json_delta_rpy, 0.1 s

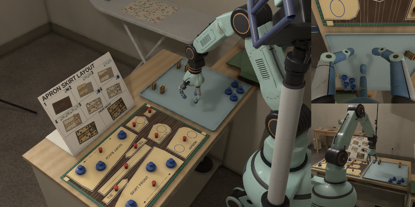R 423 -124 118, -1 1 -100, 87 -50 -1, 50, tips 0 -33 147, 29 16 146, -28 17 147. Base. Camera -141 919 1126, 45 -60 -67, -80 -60 0

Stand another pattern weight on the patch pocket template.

{"arm": {"position": {"x": -13.0, "y": -24.1, "z": -1.0}, "rotation": {"roll": 0.1, "pitch": 0.0, "yaw": -4.6}, "grip": 0.36}}
